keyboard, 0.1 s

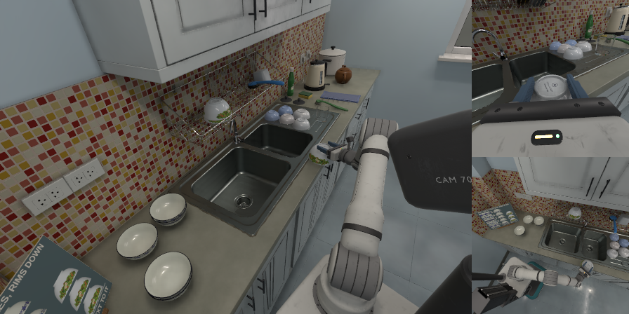R 410 735 1041, -45 14 88, 89 2 46, 65. Base. Camera 1630, -5 59 80, 100 8 0

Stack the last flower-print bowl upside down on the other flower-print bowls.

> r3 x11
